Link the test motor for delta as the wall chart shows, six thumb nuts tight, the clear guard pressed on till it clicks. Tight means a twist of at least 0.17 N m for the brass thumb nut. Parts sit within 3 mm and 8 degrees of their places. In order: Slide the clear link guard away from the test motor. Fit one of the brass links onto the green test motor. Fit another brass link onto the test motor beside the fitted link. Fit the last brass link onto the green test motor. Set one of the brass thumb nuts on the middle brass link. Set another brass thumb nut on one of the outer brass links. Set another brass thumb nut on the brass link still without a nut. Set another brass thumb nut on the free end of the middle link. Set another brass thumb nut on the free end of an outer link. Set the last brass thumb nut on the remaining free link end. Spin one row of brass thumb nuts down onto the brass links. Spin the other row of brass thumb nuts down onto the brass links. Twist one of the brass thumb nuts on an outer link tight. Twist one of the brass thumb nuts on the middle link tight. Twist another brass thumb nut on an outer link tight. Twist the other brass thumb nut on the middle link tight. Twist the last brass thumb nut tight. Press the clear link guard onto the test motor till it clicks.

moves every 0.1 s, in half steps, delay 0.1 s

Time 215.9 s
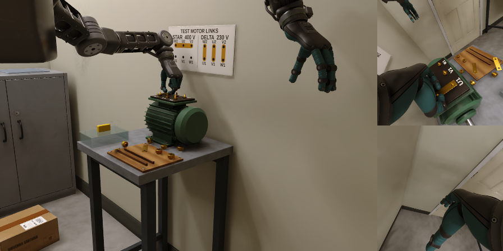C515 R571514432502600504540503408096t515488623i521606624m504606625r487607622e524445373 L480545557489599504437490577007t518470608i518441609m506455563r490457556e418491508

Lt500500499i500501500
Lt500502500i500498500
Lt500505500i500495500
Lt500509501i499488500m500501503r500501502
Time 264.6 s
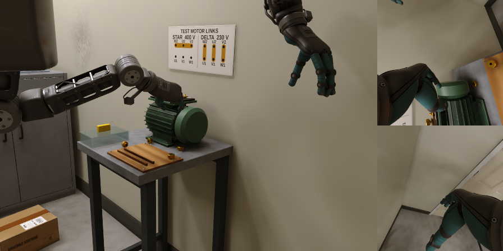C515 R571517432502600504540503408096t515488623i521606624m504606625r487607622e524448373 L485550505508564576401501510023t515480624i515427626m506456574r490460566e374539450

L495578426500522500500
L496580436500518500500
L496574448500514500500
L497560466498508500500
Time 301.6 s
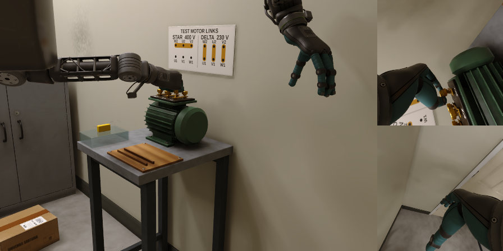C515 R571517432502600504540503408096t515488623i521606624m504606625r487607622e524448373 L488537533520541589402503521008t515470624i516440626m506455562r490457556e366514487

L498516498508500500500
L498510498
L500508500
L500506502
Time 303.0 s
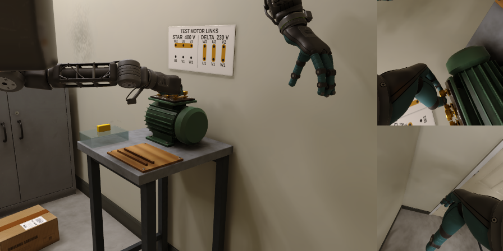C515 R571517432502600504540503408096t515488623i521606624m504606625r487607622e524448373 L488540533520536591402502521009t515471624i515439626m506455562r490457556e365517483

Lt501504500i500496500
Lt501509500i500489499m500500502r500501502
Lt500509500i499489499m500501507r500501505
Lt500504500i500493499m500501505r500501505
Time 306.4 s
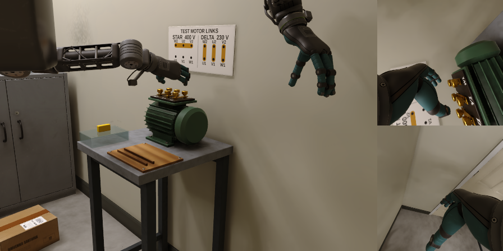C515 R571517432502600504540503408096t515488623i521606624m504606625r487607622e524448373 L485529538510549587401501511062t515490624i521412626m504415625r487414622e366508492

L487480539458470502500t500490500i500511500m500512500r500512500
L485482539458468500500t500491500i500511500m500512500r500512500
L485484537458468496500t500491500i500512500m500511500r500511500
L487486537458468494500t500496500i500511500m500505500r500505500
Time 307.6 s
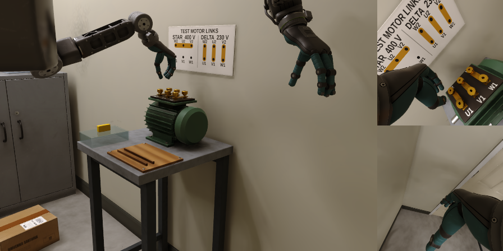C515 R571517432502600504540503408096t515488623i521606624m504606625r487607622e524448373 L475527559494599510417501444017t516469624i521437625m504436625r487434622e384508500

L489522520479480485500
L491524514483484487500
L494522508490490490500
L498516506496494494500
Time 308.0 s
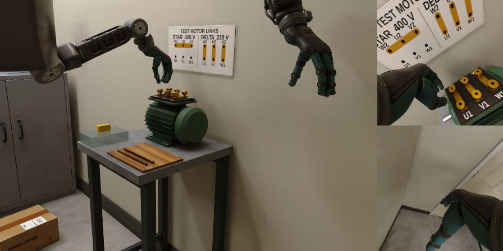C515 R571517432502600504540503408096t515488623i521606624m504606625r487607622e524448373 L473532562504600495425500433021t515471624i521435626m504435626r487434622e386512497

L500508504
L500504502
L500502500
hold
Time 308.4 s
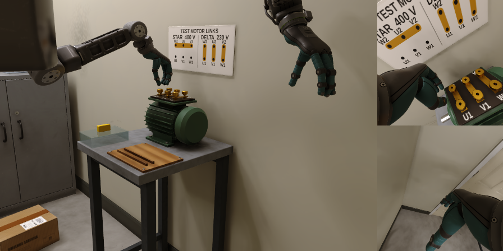C515 R571517432502600504540503408096t515488623i521606624m504606625r487607622e524448373 L473534563506600494427501432021t515471624i521435626m504435626r487434622e386513497

hold
L502522496
L510540488
L533532463
L554510442
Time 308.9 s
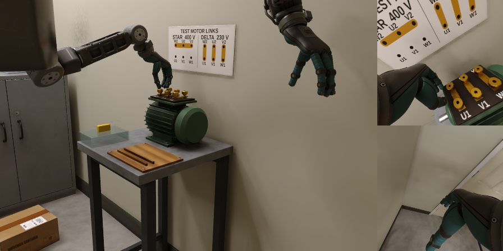C515 R571517432502600504540503408096t515488623i521606624m504606625r487607622e524448373 L474538562506600494427500432021t515471624i521435626m504435626r487434622e386515495

L569502423
L571506413i501507499
L569506415i500502499
L567504419
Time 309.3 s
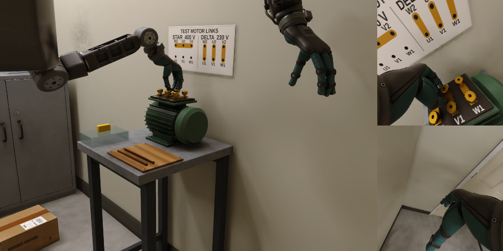C515 R572517432502600504540502408096t515488623i521606624m504606625r487607622e524448373 L487539549506600495427501432023t515470624i521430627m504434626r487432622e390519494

L567504419m501506498
L567504421m500501499r501505499
L557504460m501505498r500501500
L538502509r501505499
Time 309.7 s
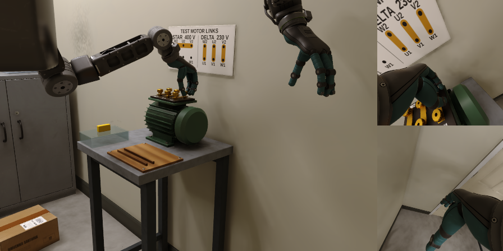C515 R571517432502600504540502408096t515488623i521606624m504606625r487607622e524448373 L500539535506600495427501432021t515471624i521435625m504434626r487430623e399522492

L496498550i500499500
L457498568
L435500571r500499500
L433500571t499500500r500499500
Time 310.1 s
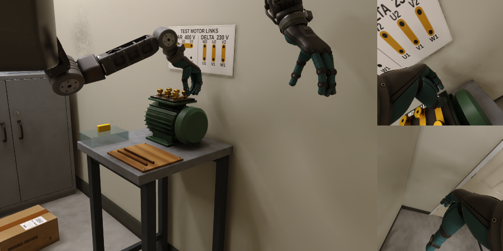C515 R572517432502600504540503408096t515488623i521606624m504606625r487607622e524448373 L501539541506600494427500432021t516471624i521435625m504435625r488435622e401520494

L429498583t493496500
L431494583500500500500t495495499
L431498577t493494499
L435498569t494493498
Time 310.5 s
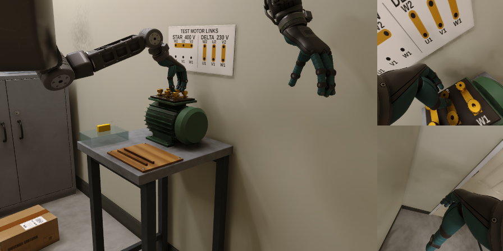C515 R571517432502600504540503408096t515488623i521606624m504606625r487607622e524448373 L487539556506600493427500432027t519477626i521435625m504435625r488434622e393516496

L443498532t494495499
L462496491t493492498
L504502452t500499500
L545504430
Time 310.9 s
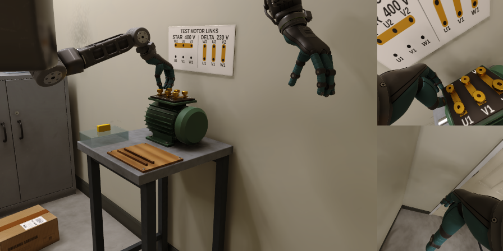C515 R571517432502600504540503409096t515488623i521606624m504606625r487607622e524448373 L475539563506600494427500432021t514470624i521435625m504435625r488434622e386515496

L569502423
L573506415t502503501i501508499m500501500
L569506415i500502500m500504499
L567506417i500506499r500503499
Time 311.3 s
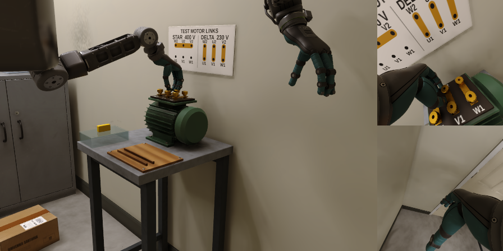C515 R572517432502600504540503408096t515488623i521606624m504606625r487607622e524448373 L486539550506600495427501432023t515470624i521430626m504434625r487432622e390518494

L569504419i500501500m501506499
L569504421m500501500r501505499
L558506456t501501500m501505499
L540504504
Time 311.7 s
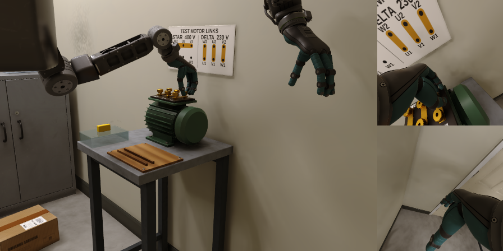C515 R571517432502600504540502408096t515488623i521606624m504606625r487607622e524448373 L500539535506600494427501432022t515471625i521435625m504434626r487431622e399521492

L498498550r500501500
L457498568
L435500571
L433502571m500499500
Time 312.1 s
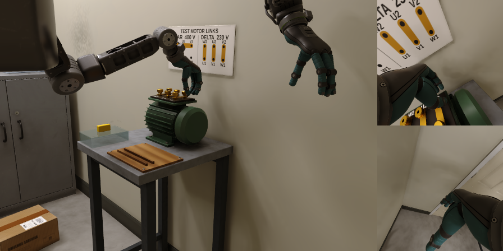C515 R572517432502600504540503408096t515488623i521606624m504606625r487607622e524448373 L501539541506600494427500432021t516471624i521435625m504436625r488435622e401520494

L429498583t493496499
L431496581t495495499
L431498577t493494499
L437498568t495494499
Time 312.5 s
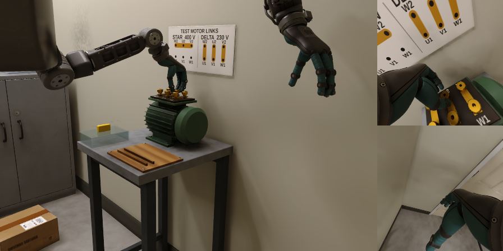C515 R571517432502600504540503408096t515488623i521606624m504606625r487607622e524448373 L487539556506600493427500432026t518476625i521435625m504435625r488435622e393516496

L445498532
L462496491t495492498
L504502450t500499500
L545504430
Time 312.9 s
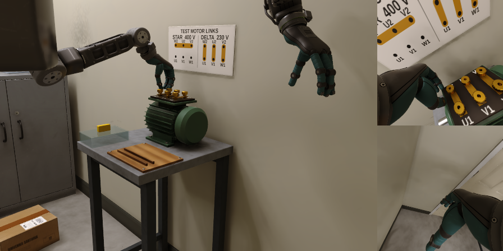C515 R571517432502600504540503409096t515488623i521606624m504606625r487607622e524448373 L475539563506600494427500432021t514471624i521435625m504435625r488435622e386514496

L569502423
L571506415t502503501i501507499
L569506415t501501500m500504499
L569506417i500506499
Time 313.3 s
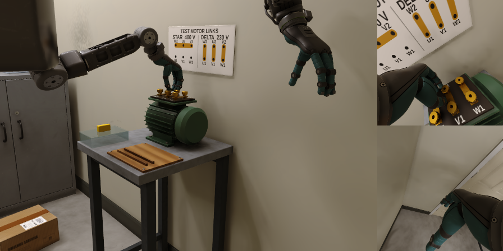C515 R572517432502600504540503408096t515488623i521606624m504606625r487607622e524448373 L486539550506600494427501432024t514471624i521430626m504434626r487432622e390518494

L569504417i500501500m500506498
L569506419
L558506458i500502499
L540504506
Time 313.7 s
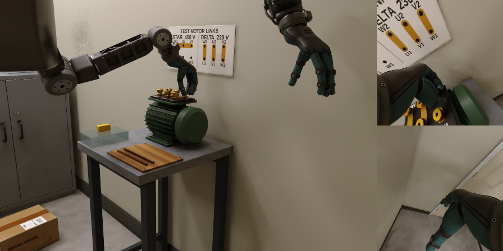C515 R571517432502600504540502408096t515488623i521606624m504606625r487607622e524448373 L500539535506600494427501432022t515471624i521435626m504434625r487430623e399521493

L498498550
L457498568
L435500571m500499500
L433500571
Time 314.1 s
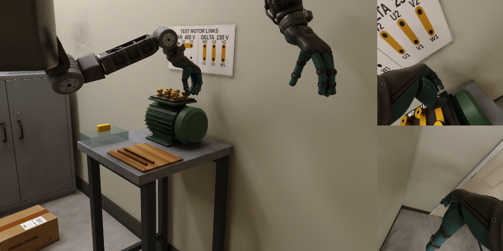C515 R572517432502600504540503408096t515488623i521606624m504606625r487607622e524448373 L501539541506600494427500432021t516471624i521436625m504436625r488435622e401519494

L429498583t493496499
L431496581t495495499
L431498577t493494499
L437498568t495494499
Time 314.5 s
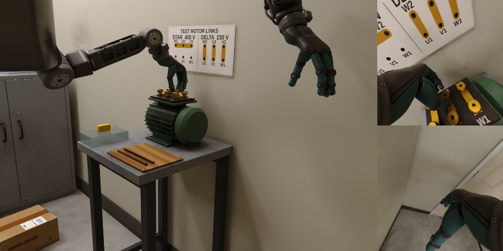C515 R571517432502600504540503408096t515488623i521606624m504606625r487607622e524448373 L487539556506600493427500432026t519476625i521436625m504435625r488435622e393516496

L445498532
L462496491t494492498
L504502450t500498500
L545504430t501500500
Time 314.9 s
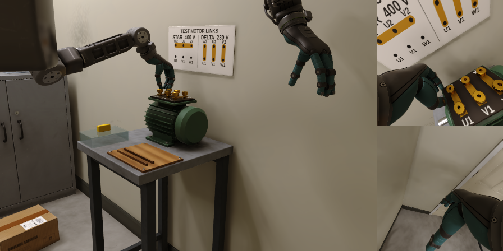C515 R571517432502600504540503409096t515488623i521606624m504606625r487607622e524448373 L475539563506600494427500432021t514471624i521435625m504435625r488435622e386514496

L569504423i501502500
L571506417i501507499m501502500
L569506415t501501500m501505499
L569504417m500501500
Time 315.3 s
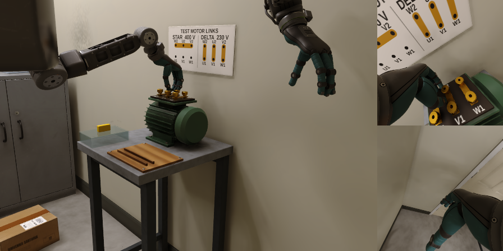C515 R572517432502600504540503408096t515488623i521606624m504606625r487607622e524448373 L486539550506600494427501432023t514470624i521430626m504434625r487433622e389517495

L569504417m501506499
L569506419m500501500
L558506458
L540502506
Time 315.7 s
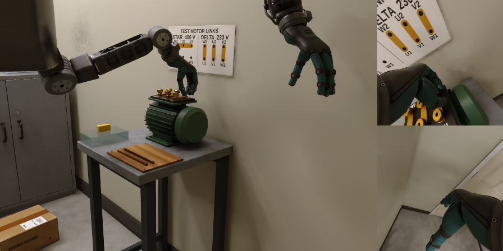C515 R571517432502600504540502408096t515488623i521606624m504606625r487607622e524448373 L500539535506600494427501432021t515471624i521435625m504434626r487430623e398521493

L498498550i500499500
L457498568
L435500571
L431500571
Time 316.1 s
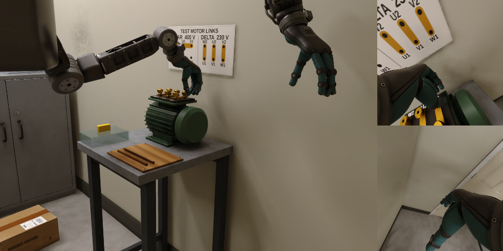C515 R572517432502600504540503408096t515488623i521606624m504606625r487607622e524448373 L501539541506600494427500432021t516471624i521435625m504435625r488435622e401519495

L429498583t493497500
L431496583t495495499
L433498577t493494499
L439498570t495494499
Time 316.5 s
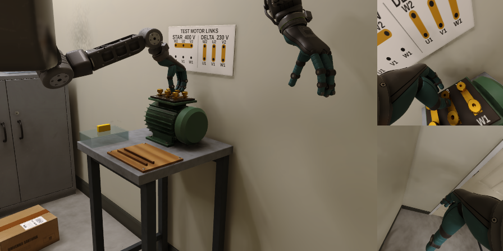C515 R571517432502600504540503409096t515488623i521606624m504606625r487607622e524448373 L487539556506600493427500432027t519476625i521435625m504435625r488435622e392515497

L460500548
Lt493491498
L500500502t499498499
Lt501500500
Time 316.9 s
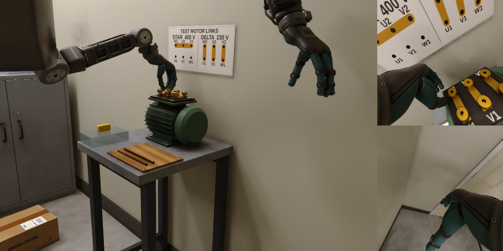C515 R571517432502600504540503409096t515488623i521606624m504606625r487607622e524448373 L478539566506600494427500432021t514471624i521435625m504435625r488435622e389513498

L498500496
L483498487
L477500469
L504504448
